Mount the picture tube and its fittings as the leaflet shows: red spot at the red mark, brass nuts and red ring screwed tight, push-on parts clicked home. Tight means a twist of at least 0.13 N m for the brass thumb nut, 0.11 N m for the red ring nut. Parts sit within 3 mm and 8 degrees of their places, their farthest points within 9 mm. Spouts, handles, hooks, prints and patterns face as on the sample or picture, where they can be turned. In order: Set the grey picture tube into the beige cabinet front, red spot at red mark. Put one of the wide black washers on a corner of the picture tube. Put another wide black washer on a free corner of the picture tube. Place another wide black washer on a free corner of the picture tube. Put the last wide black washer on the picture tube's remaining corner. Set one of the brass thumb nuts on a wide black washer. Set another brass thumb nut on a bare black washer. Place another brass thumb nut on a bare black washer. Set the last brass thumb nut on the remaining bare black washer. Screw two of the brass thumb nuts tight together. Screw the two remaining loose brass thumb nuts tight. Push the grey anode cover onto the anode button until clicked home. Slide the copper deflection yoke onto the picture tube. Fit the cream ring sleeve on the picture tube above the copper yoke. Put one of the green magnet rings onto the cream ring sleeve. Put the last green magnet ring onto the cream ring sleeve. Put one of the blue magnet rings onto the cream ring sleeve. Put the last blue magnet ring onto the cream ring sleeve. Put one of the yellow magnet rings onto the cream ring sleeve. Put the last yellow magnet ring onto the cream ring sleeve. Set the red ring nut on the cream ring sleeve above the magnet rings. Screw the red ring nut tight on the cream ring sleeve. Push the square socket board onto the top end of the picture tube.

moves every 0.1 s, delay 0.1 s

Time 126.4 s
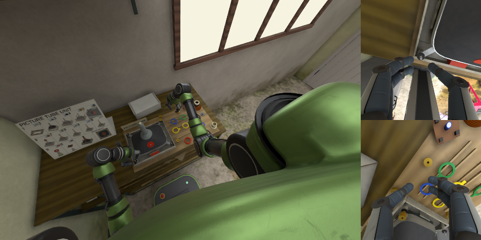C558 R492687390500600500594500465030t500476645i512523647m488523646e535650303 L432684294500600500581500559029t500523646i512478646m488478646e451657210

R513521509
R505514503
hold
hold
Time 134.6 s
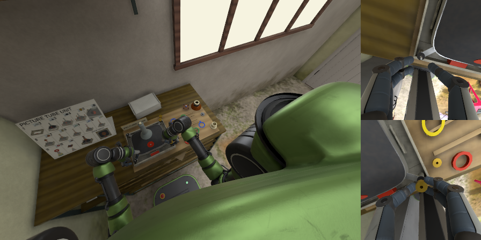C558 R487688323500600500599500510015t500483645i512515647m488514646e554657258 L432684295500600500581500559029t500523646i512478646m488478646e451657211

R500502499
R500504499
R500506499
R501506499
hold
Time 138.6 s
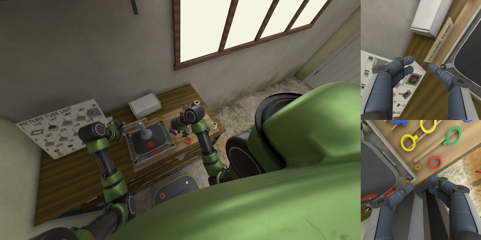C558 R501670329500600500600500492030t500476645i512523647m488523646e550657259 L409663342477564574555571455029t500523646i512478646m488478646e439655240

L506496536495523523500
L510498534494523523500
L515501532492523522500
L519503529491524522500
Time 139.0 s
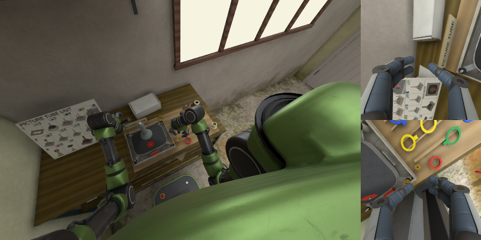C558 R501670329500600500600500492030t500476645i512523647m488523646e550657259 L410661353480562576526578443029t500523646i512478646m488478646e439653247

L521505527490524521500
L523506524489525520500
L524507522488525520500
L526508521487526519500
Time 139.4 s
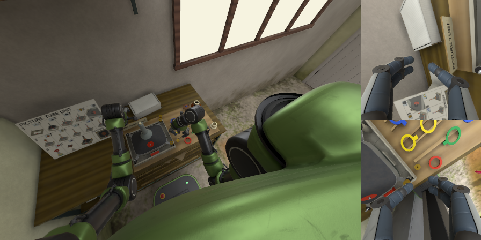C558 R501670329500600500600500492030t500476645i512523647m488523646e550657259 L417663362485566574491573433029t500523646i512478646m488478646e440651256

L527509520486527519500
L528510518485527518500
L529511517484528517500
L530511516483529516500
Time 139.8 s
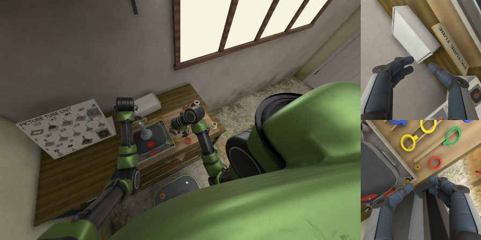C558 R501670329500600500600500492030t500476645i512523647m488523646e550657259 L425666369491574567456557431029t500523646i512478646m488478646e444647263

L530512516481530516500
L530513515480531515500
L531513515480532514500
L532513514479532512500
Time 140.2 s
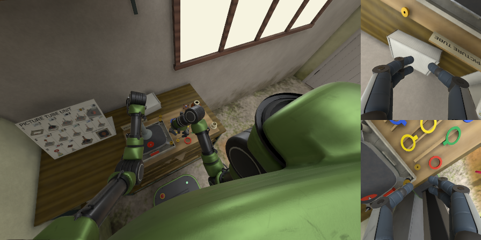C558 R501670329500600500600500492030t500476645i512523647m488523646e550657259 L436671374497586550423530444029t500523646i512478646m488478646e449641274

L533513514479533511500
L533514513479534510500
L534515513480536509500
L535515512481537508500
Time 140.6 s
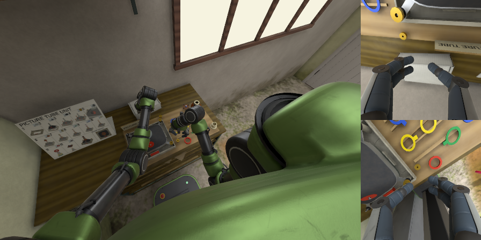C558 R501670329500600500600500492030t500476645i512523647m488523646e550657259 L446676378500595532406511467029t500523646i512478646m488478646e453635281

L536516512481538506500
L535515512482537505500
L530513511485534504500
L524510509489528502500
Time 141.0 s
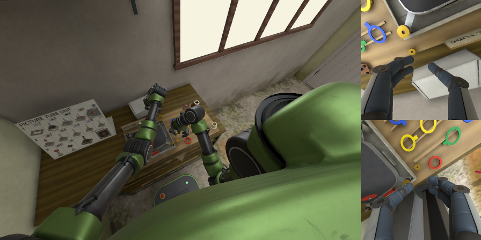C558 R501670329500600500600500492030t500476645i512523647m488523646e550657259 L457681382501599510400500507029t500523646i512478646m488478646e459626289

L515506506494519501500
hold
hold
hold
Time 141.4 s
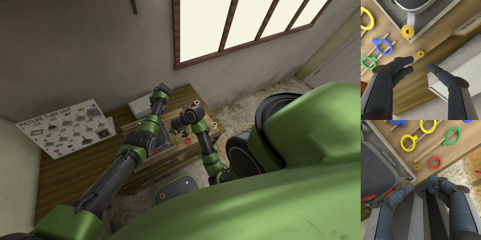C558 R501670329500600500600500492030t500476645i512523647m488523646e550657259 L463684384500600500405500532029t500523646i512478646m488478646e462620294

hold
hold
R500504499e499505502 L499504498e500503502
R500513499e499514502 L499512498e500511502
R499522499e500522501 L499522498e500519502
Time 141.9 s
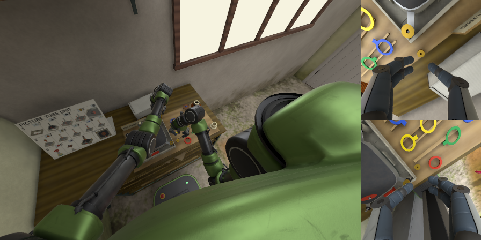C558 R501670329500600500600500492030t500476645i512523647m488523646e550657259 L463684384500600500406500533029t500523646i512478646m488478646e462620294

R499527499e500526500 L499527499e500524502
R499526499e500527501 L500526499e500525502
R500521498e499524502 L500520499e500522501
Re499516503 Le500514501
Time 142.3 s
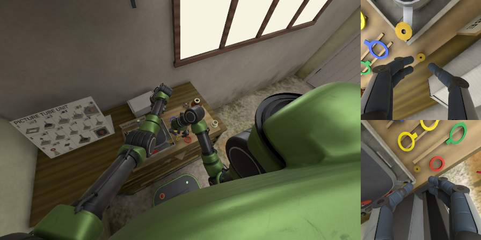C558 R501671329500600500600500492030t500476645i512523647m488523646e550658258 L463685384500600500405500533029t500523646i512478646m488478646e462620294

hold
hold
hold
L499506498
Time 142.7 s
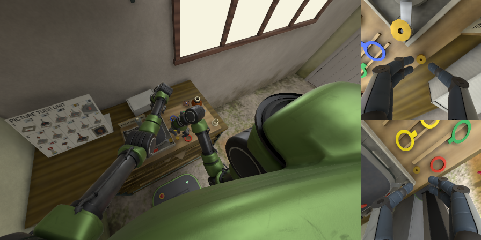C558 R501670329500600500600500492030t500476645i512523647m488523646e550657259 L463684384500600500405500533029t500523646i512478646m488478646e462620294

L498511497
L498517497
L498519498
L499517499
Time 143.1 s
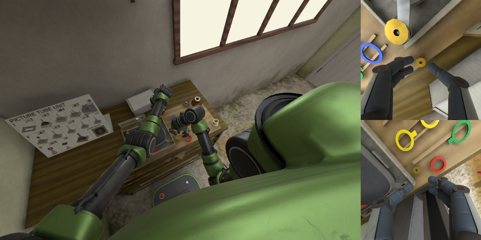C558 R501670329500600500600500492030t500476645i512523647m488523646e550657259 L463688384500600500405500533029t500523646i512478646m488478646e462620294

L499513499
L500508498
hold
hold
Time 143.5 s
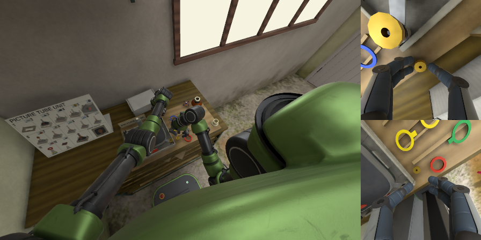C558 R501670329500600500600500492030t500476645i512523647m488523646e550657259 L463692384500600500405500533029t500523646i512478646m488478646e462618295

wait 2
L499499499t500495500i500504500m500504500
Lt500494500i500505500
Lt500494500m500505500
Lt500494500i500505500m500505500
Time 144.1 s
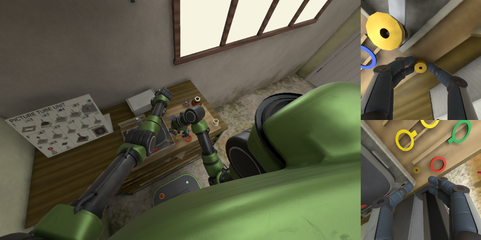C558 R501670329500600500600500492030t500476645i512523647m488523646e550657259 L463693384500600500405500533021t500519646i512481646m488481646e462618295

Lt500494500i500505500m500505500
Lt500499499i500501500m500501500
Lt500495498i500503499m500503499
Lt500491496i500506498m500506498
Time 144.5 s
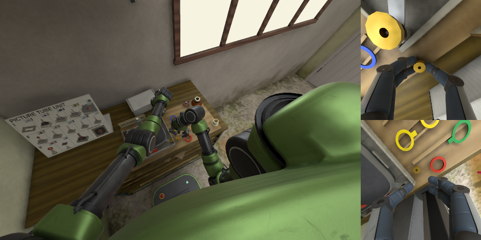C558 R501670329500600500600500492030t500476645i512523647m488523646e550657259 L463692384500600500405500533017t500517646i512483647m488483647e462618295

Lt500488495i500508497m500508497
hold
Li500510496m500509496
hold
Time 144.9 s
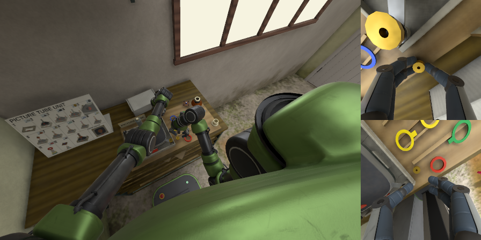C558 R501670329500600500600500492030t500476645i512523647m488523646e550657259 L463693384500600500405500533014t500514645i512483647m488483647e462618295

Li500509497m500509497
hold
hold
Rt500502500i500498500m500499500 L500493498
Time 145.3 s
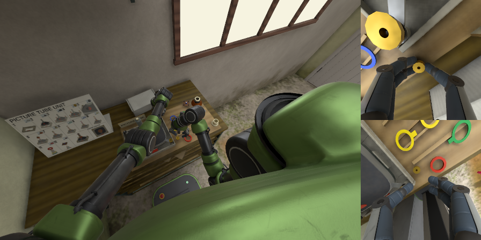C558 R501670329500600500600500492030t500476645i512523647m488523646e550657259 L463693384500600500405500533014t500514645i512483646m488484646e462618295

Rt500505499i500496499m500496499 L500487498
Rt500500501i500499500m500500501 L500479498
Rt500499500i500501500m500501500 L499475499
L499479499
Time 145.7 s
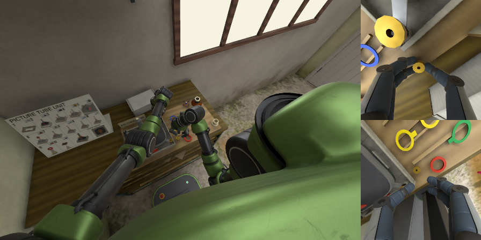C558 R501670328500600500600500492026t500478645i512521646m488521646e550657259 L463689384500600500405500533014t500514645i512483646m488484646e462620294

Rt500499500m500501500 L499487499
hold
hold
hold
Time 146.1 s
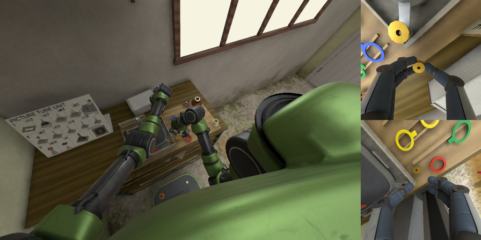C558 R501670329500600500600500492029t500477645i512522646m488523646e550657259 L463685384500600500406500533014t500514645i512483646m488484646e462620294

hold
R499498499 L500497498
R499494499e499496502 L500494498e500493502
R499489499e499490502 L500489498e500487502
R500483499e500483501 L500482499t500491497e500479502
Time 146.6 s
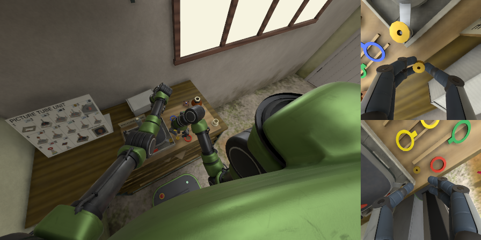C558 R501670329500600500600500492029t500476645i512522646m488523646e550658259 L463684384500600500405500533014t500514645i512483646m488484646e462621294

R500477499e500477501 L499476499e500474502
R500471498e499473502 L499470498e500471502
R500465498e498471504 L499464498e500470501
R499464498e498471504 L499464498e500469501
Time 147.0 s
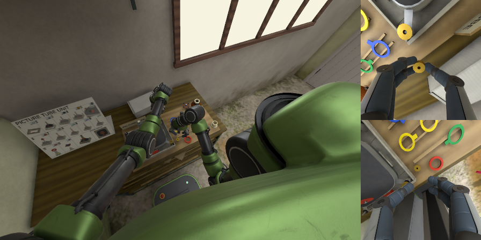C558 R501670329500600500600500492029t500476645i512522646m488523646e550658259 L463684384500600500405500533014t500515645i512484646m488484646e462621294

R499467499e498471503 L500467498e500469502
R499468499e499471503 L500468498e500469502
R500471499e499471501 L500470498e500468502
R500469499e499471502 L500468498e500468502
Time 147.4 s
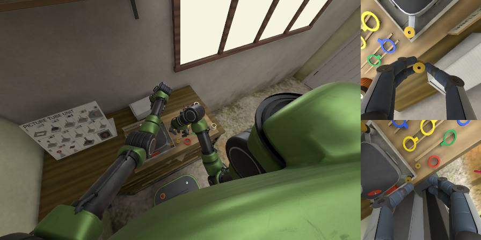C558 R501669329500600500600500492029t500476645i512522646m488523646e550657260 L463683384500600500405500533014t500515645i512484646m488484646e462620293

R500471498e500471501 L499470498e500468502
R500470498e499471501 L499470498e500468502
R500470498e500471501 L499470498e500468502
R499470499e499471502 L499469499e500468502
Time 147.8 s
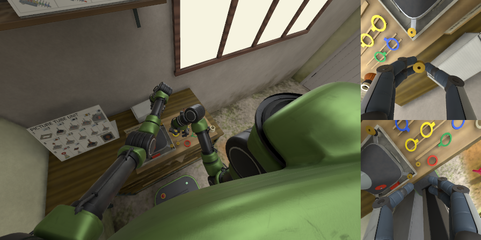C558 R501669329500600500600500492029t500476645i512522646m488523646e550658260 L463683384500600500405500533014t500515645i512484646m488484646e462622293

R499470499e499471502 L500469499e500468502
R499470499e499471502 L500470499e500468502
R500469498e499471502 L500470498e500469502
R500471498e500471501 L499471498e500469502
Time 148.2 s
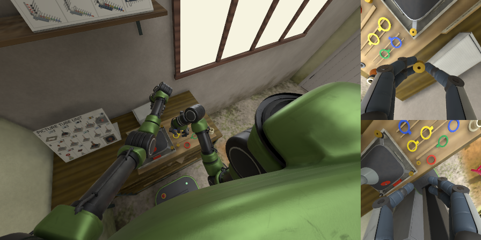C558 R501669329500600500600500492029t500476645i512522646m488523646e550657260 L463683384500600500405500533014t500515645i512484646m488484646e462620293

R500471498e500471501 L499471498e500469502
R499472499e500471501 L499470498e500469502
R499470499e499471502 L499469498e500469502
R499471499e499471501 L500470498e500468502
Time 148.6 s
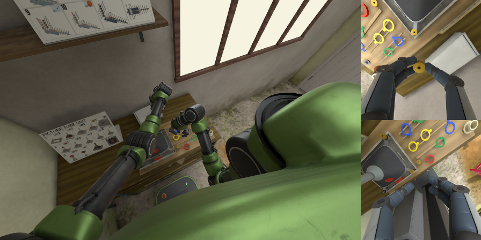C558 R501669329500600500600500492029t500476645i512522646m488523646e550658260 L463683384500600500405500533014t500515645i512484646m488484646e462622293

R500474498e500471499 L500474498e500468502
R500479498e501474498 L500479498e500470503
R500486498e501482498 L499485498e500478503
hold
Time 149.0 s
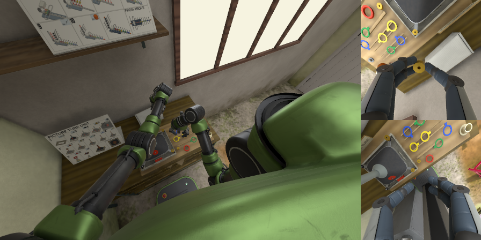C558 R501670329500600500600500492029t500476645i512522646m488523646e550658259 L463684384500600500405500533014t500515645i512484646m488484646e462621293

L499496498
hold
hold
hold
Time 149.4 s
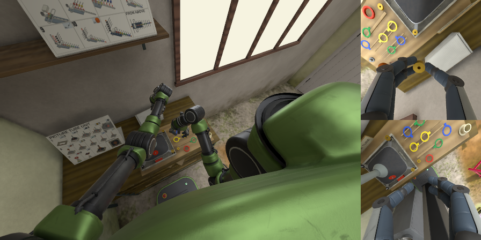C558 R501671329500600500600500492029t500476645i512522646m488523646e550657258 L463685384500600500405500533014t500515645i512484646m488484646e462620293

hold
L494502493
L487506488500499500500
L476514478
L466518471
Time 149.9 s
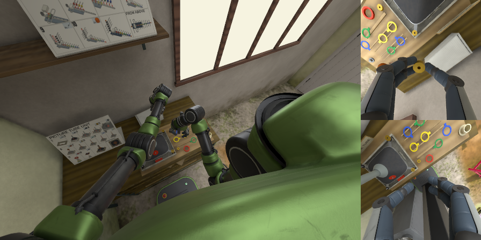C558 R501670329500600500600500492029t500476645i512522646m488523646e550657258 L461686382500600500405500532014t500515645i512484646m488484646e460624290

L458524463
L454526459
L452528457500499500500
L452528457500498500500t500491497i500510496m500510496
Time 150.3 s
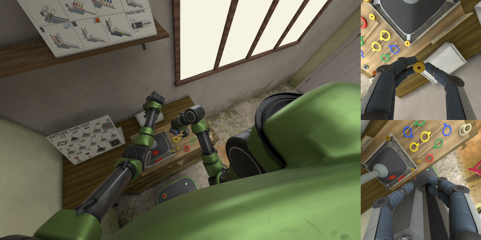C558 R501670329500600500600500492029t500476645i512522646m488523646e550657259 L448694371500600500405500532014t500515645i512484646m488484646e453638278

L452528457
L451529457499498500500
L451529457499497500500
L451529457500497500500
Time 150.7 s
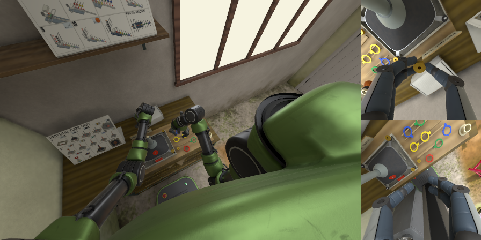C558 R501670329500600500600500492029t500476645i512522646m488523646e550657259 L432703358500600500405500530014t500515645i512484646m488485646e447646265

L452529457500496500500
L453529458500496500500i500508497m500508497
L458532463
L466534470500497501500
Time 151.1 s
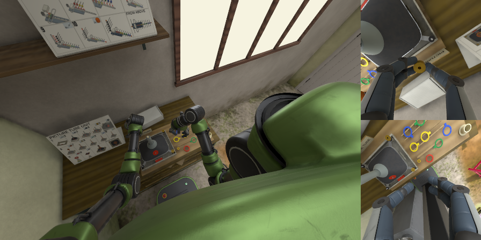C558 R501670329500600500600500492029t500476645i512522646m488523646e550657259 L417713345501600500403501526014t500515645i512484646m488485646e442651254

L478532480
L489525489
L496516495
L499508498
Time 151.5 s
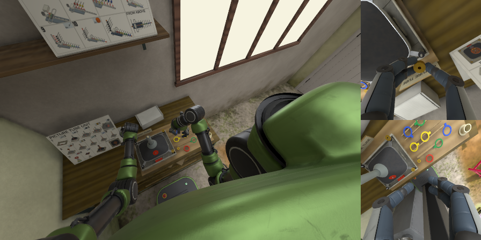C558 R501670329500600500600500492029t500476645i512522646m488523646e550657259 L409723340500600500403500524014t500515645i512484646m488485646e441652251

L500503499
hold
hold
hold
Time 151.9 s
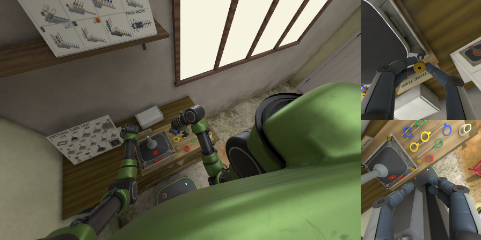C558 R501670329500600500600500492029t500476645i512522646m488523646e550657259 L409724339500600500403500524014t500515645i512484646m488485646e441652251

hold
L500505499
L500510499
L499515500
L499516500
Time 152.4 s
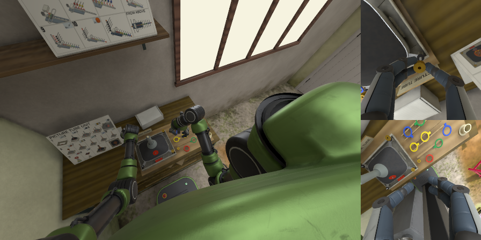C558 R501670329500600500600500492029t500476645i512522646m488523646e550657259 L409727339500600500403500524014t500515645i512484646m488485646e441652252

L499515500
L500513499
L500508499
L501504499
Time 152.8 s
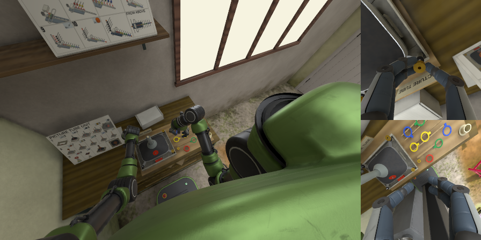C558 R501670329500600500600500492029t500476645i512522646m488523646e550657259 L409731340500600500403500524014t500515645i512484646m488485646e441651253

hold
L501500499
L500500499
hold
L499500499
hold
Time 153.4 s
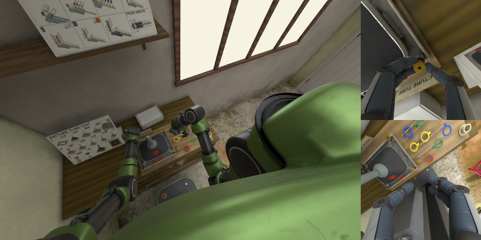C558 R501670329500600500600500492029t500476645i512522646m488523646e550657259 L409732339500600500403500524014t500515645i512484646m488485646e441651254

L500500500
hold
L501500500
L501500499
hold
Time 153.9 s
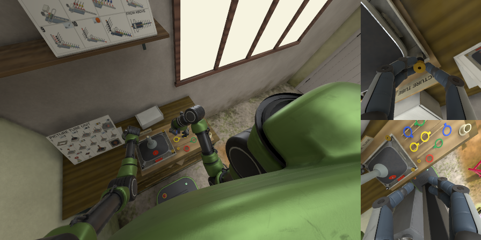C558 R501670329500600500600500492029t500476645i512522646m488523646e550657259 L409733340500600500403500524014t500515645i512484646m488485646e441651254

L500501498
hold
hold
hold
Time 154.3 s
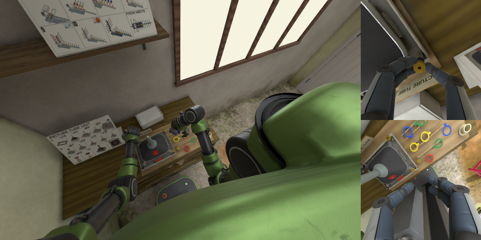C558 R501670329500600500600500492029t500476645i512522646m488523646e550657259 L409733340500600500403500524014t500515645i512484646m488485646e441651254

L500503499
L500505499
L500507499
L500508498
L500508498
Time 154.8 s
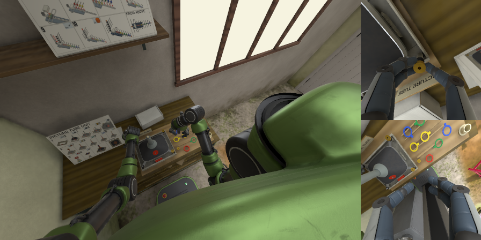C558 R501670329500600500600500492029t500476645i512522646m488523646e550657259 L409733340500600500403500524014t500515645i512484646m488485645e440651255

hold
hold
hold
hold
